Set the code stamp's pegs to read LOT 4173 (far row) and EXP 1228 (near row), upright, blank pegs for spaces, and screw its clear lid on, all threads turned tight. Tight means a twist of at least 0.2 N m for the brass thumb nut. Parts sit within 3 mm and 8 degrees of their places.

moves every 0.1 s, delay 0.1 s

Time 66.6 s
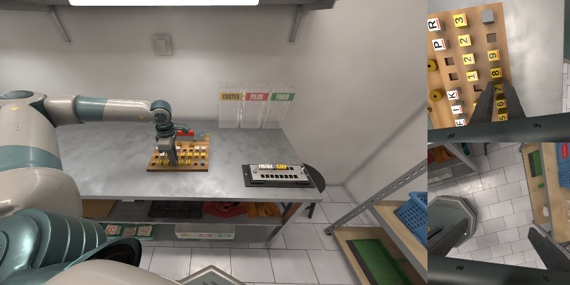C541 R643581242500600500591500459128e648527158 L454630362500600500500500400020e375548335 E524541

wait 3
L499487499
L502473499
L516456499
L533449497e528475520
L555455496e547469533
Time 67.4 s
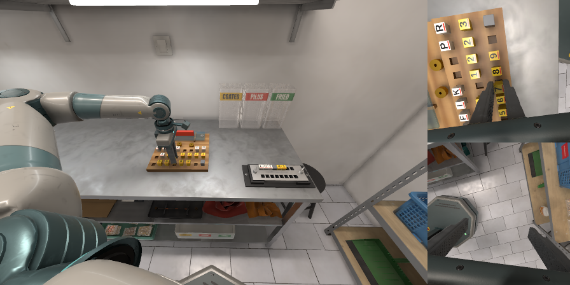C541 R643581242500600500591500459128e648527158 L457622362501600500500500400020e378544337 E524541

L571468495e563470541
L582482494500501500500e576476544
L586491493e581481541
L587496492e584485536
L587498493e586488530
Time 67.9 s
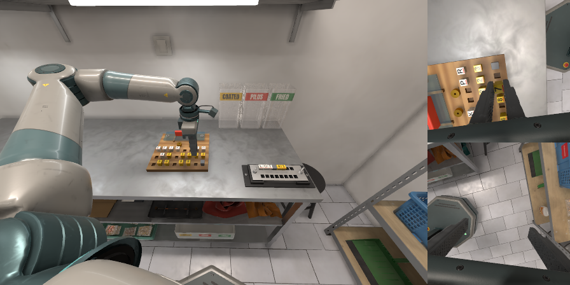C541 R643581242500600500591500459128e648527158 L487611360499600500499500400020e406534353 E524541

L588499493e588492525
L588500493e588495519
L588500494500501499500e589497513
L588500494
L588499494
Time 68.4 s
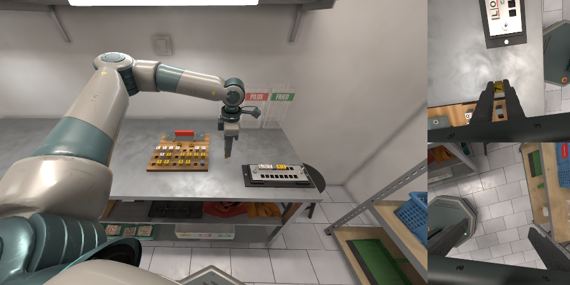C541 R643581242500600500591500459128e648527158 L522611357499600499499499400020e443531361 E524541

L587499494
L587499494
L587500494
L587501494
L585506494e583513474
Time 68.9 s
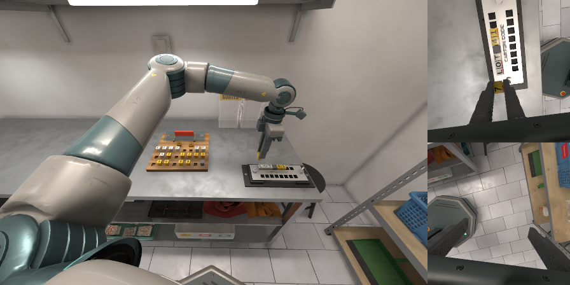C541 R643581242500600500591500459128e647527158 L558611355499600499498499400020e478534357 E524541

L576517495e576518472
L563527496
L541531498
L520528500
L506519502
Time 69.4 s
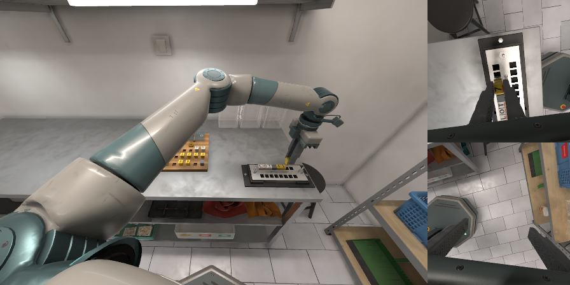C541 R643581242500600500591500459128e647527158 L585619353499600499498499400020e501541348 E524541

hold
hold
hold
hold
hold
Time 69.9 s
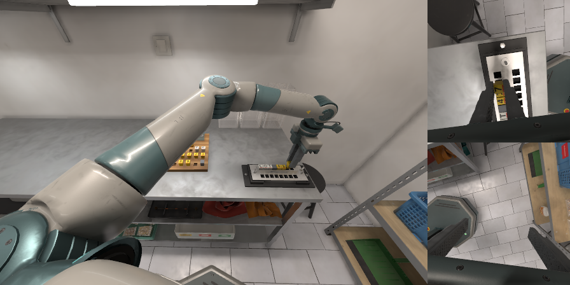C541 R643581242500600500591500459128e647527158 L586623353500600500498500400020e502543348 E524541

hold
L498499500
L497499500
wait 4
L498500499
L498502499
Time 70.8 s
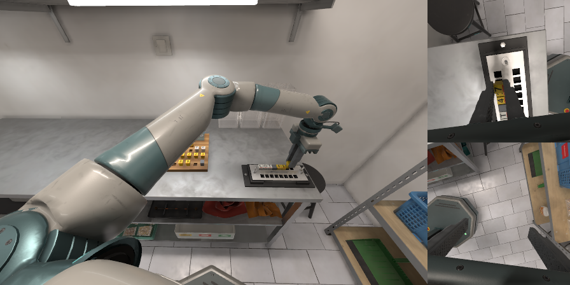C541 R643581242500600500591500459128e647527158 L586623353500600500498500400020e501543348 E524541

L498504499
L499505499500501500500
L499506499
L499506499
L499506500
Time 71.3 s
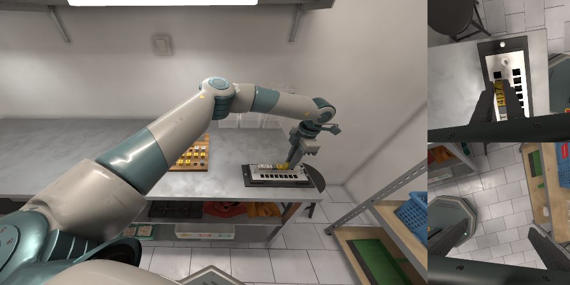C541 R643581242500600500591500459128e647527158 L585626353500600500497500400020e501545349 E524541

L499506500
L499507500
L499507499
L498507499500500499513
L498505499
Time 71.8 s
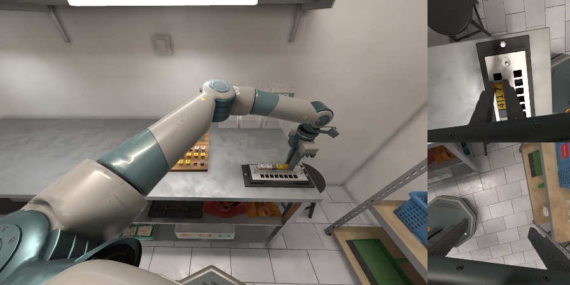C541 R643581242500600500591500459128e647527158 L586629353500600500497500400029e501546349 E524541

hold
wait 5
L499499499
L500499499
hold
hold
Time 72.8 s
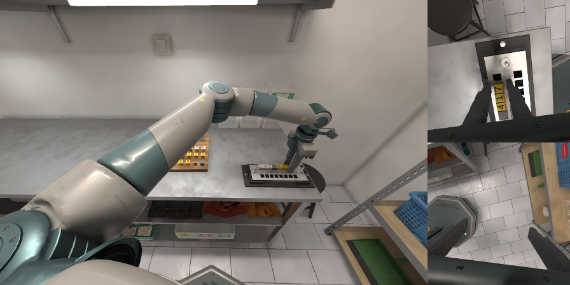C541 R643581242500600500591500459128e647527158 L586630353500600500497500400033e501547349 E524541

hold
L498486500
L495472500
L478460504
L458457507
L436467513
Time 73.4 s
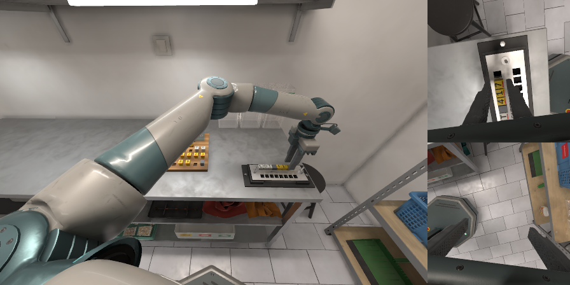C541 R643581242500600500591500459128e647527158 L582622354500600500497500400033e495540351 E524541

L422480515
L415491517500499501500
L413496517e420491519
L412499517e419493514
L411500516
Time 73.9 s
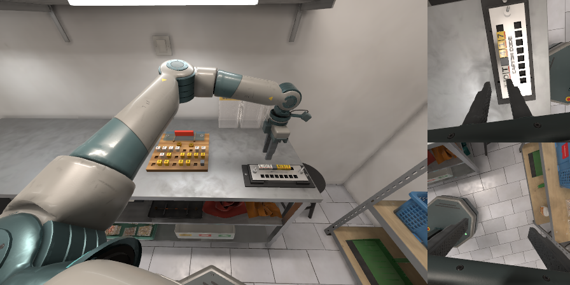C541 R643581242500600500591500459128e647527158 L552615360501600501498501400033e464534361 E524541

L411500517
L411500517499499501500
L411502517
L411505517e417505489
L413510516
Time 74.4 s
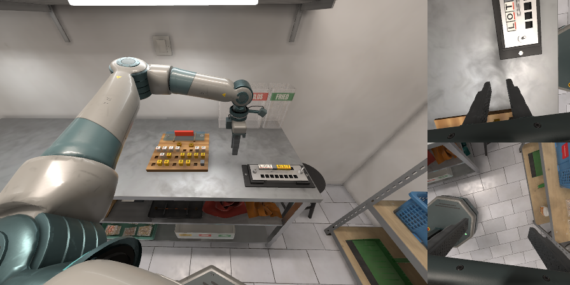C541 R643581242500600500591500459128e648527158 L517615368501600501499501400033e429535360 E524541

L418515515
L435522512
L454525508
L474519504
hold
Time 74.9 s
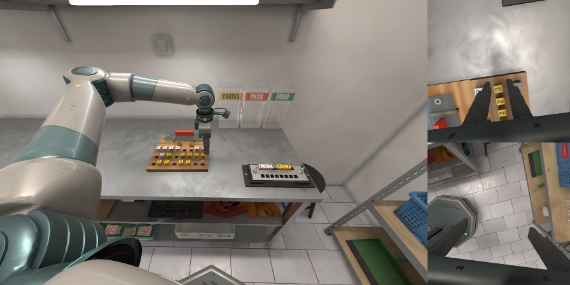C541 R643581242500600500591500459128e648527158 L491622373500600500499500400033e409540356 E524541

L495504500
hold
hold
hold
L499505500
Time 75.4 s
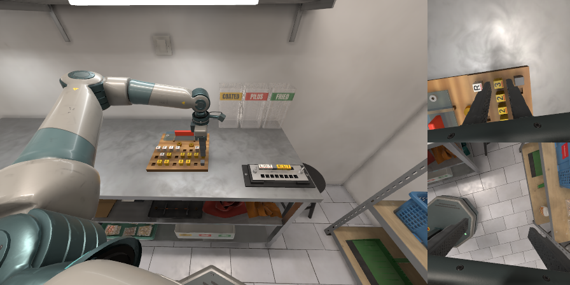C541 R643581242500600500591500459128e648527158 L488624373500600500499500400033e406541355 E524541

L500510500500499499500
L500515500
L499515500
L499512499500500500500
hold
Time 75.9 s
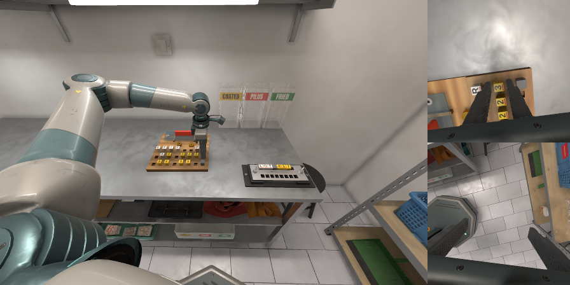C541 R643581242500600500591500459128e648527158 L488630374500600500500500400033e407544355 E524541

hold
L499499500500500500467
L499499500
hold
hold
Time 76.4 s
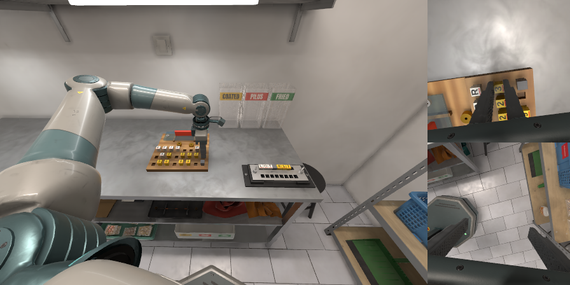C541 R643581242500600500591500459128e648527158 L488630374500600500500500400020e407545355 E524541

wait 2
L499486499e500490499
L502472498
L516456496
L534449492
L555455489
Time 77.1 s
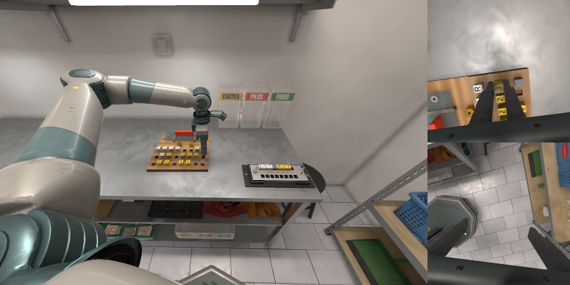C541 R643581242500600500591500459128e648527158 L491621373501600500500500400020e408541355 E524541

L571468485e566477515
L581483483
L586491482
L587496482501501499500
L586498481
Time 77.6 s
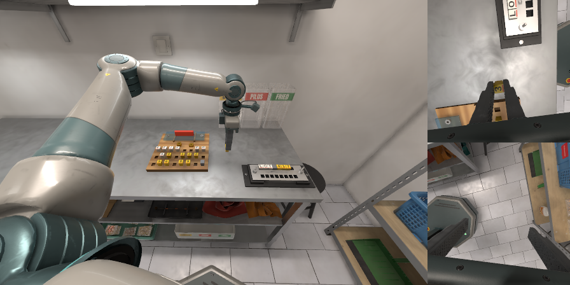C541 R643581242500600500591500459128e647527158 L524611367499600500499500400020e440532361 E524541

L586499481e587499497
L586499481
L587500482500501499500
L587500482
L587502482
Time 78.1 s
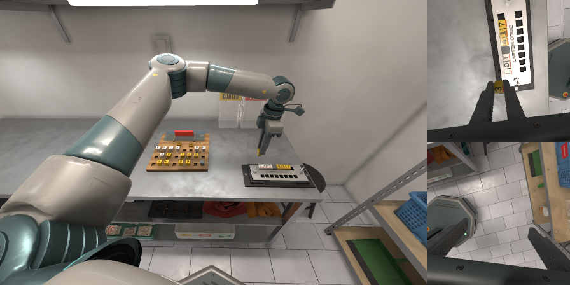C541 R643581242500600500591500459128e647527158 L559611359499600499498499400020e475533358 E524541

L584506482
L576516484
L563527487
L541532492
L520529496
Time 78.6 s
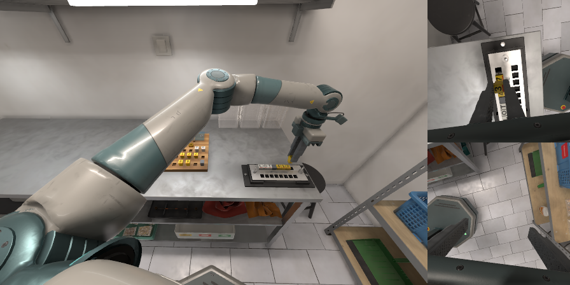C541 R643581242500600500591500459128e647527158 L587617353499600499498499400020e501539348 E524541

L506519500
L500510500
hold
hold
hold
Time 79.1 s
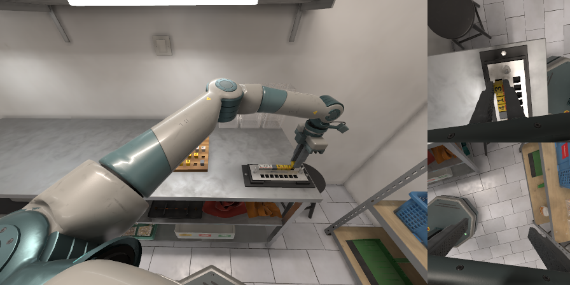C541 R643581242500600500591500459128e647527158 L591623353500600500498500400020e506544345 E524541

hold
L498500500
L498501500
L498504500
L499505500
L499506500
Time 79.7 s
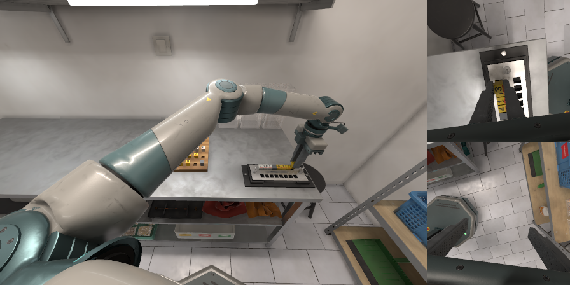C541 R643581242500600500591500459128e647527158 L591624353500600500498500400020e506545346 E524541

L499507499
L498507499
L498507499
L499507499
L499507500
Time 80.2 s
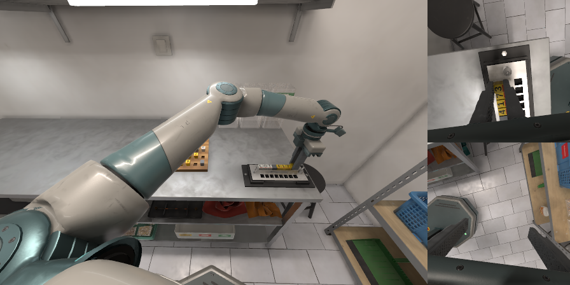C541 R643581242500600500591500459128e647527158 L590628353500600500498500400020e506547346 E524541

L499506500500500500513
L499504500
L499502499
hold
hold
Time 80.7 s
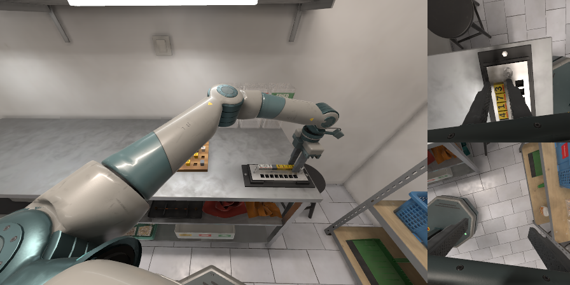C541 R643581242500600500591500459128e647527158 L591630353500600500498500400033e507548345 E524541

hold
L498487499
L495474500
L480461504
L461457507e461469518
L440466512e443470526
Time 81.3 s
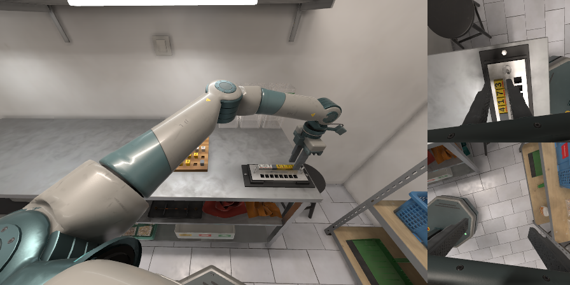C541 R643581242500600500591500459128e647527158 L589624353500600500498500400033e504544346 E524541

L426478514
L418490515500500500500
L414496516
L414499516
L413500516
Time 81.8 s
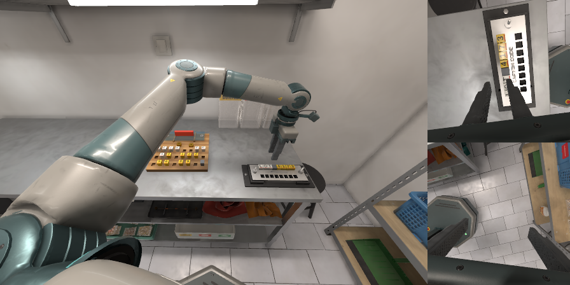C541 R643581242500600500591500459128e647527158 L558615360501600501498501400033e470534359 E524541

L414500515
L413500516e419498504
L413500516
L413500516499499501500
L413500516
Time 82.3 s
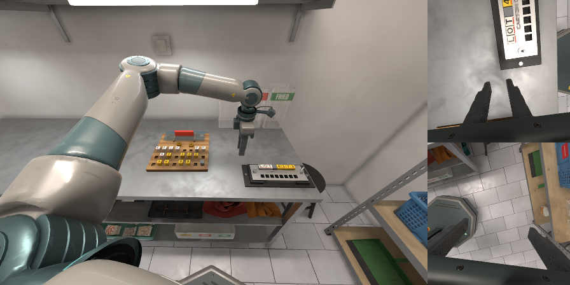C541 R643581242500600500591500459128e647527158 L524615367501600501498501400033e436534361 E524541

L414499516
L415500516e425505481
L415500515e425506476
L414500515e428507472
L414499516e431511469
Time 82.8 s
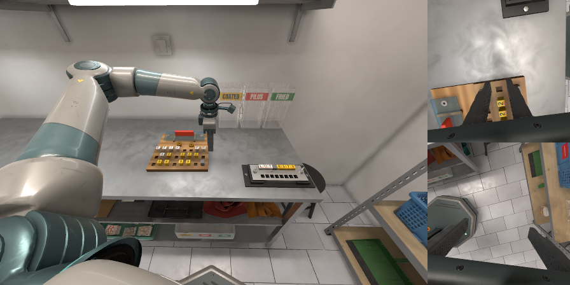C541 R643581242500600500591500459128e648527158 L490615374501600500499500400033e404537353 E524541

L415500516e435511466
L415501516
L415502515
L416504516
L417510515
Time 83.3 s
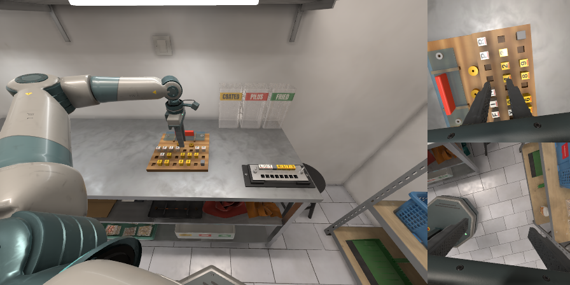C541 R643581242500600500591500459128e648527158 L456615381501600500499500400033e379542338 E524541

L422516514
L438521511500499501500
L457523507
L476518503
hold
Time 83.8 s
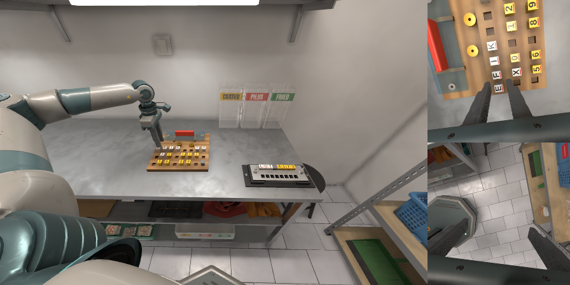C541 R643581242500600500591500459128e648527158 L430623386501600499499499400033e368549328 E524541

L496503500
hold
hold
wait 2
L501499499e501497501
Le501497501
